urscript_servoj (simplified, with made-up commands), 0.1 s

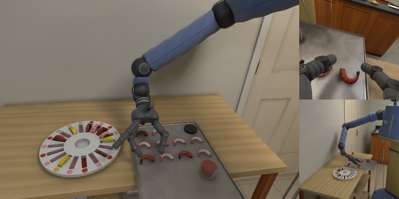R joints 65 43 -101 89 -54 46 87, 563 -105 62, -55 71 -43, 73 66 16, 96, tips 0 -38 177, 15 125 157, -15 37 178. Torso joints 948. Base. Camera 343 381 567, 37 -79 -49, -89 -45 3
servoj([1.1301, 0.7490, -1.7644, 1.5486, -0.9384, 0.8026, 1.5206])
rq_move(94)
set_thumb([0.000, -0.038, 0.177])
set_index([0.015, 0.125, 0.157])
set_middle([-0.015, 0.037, 0.178])
set_torso([0.948])
set_base([0.000, 0.000, 0.0000])

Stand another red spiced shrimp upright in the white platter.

servoj([1.1281, 0.7211, -1.7837, 1.4905, -0.9501, 0.8339, 1.4785])
set_index([0.015, 0.127, 0.156])
set_base([0.000, 0.000, 0.0004])
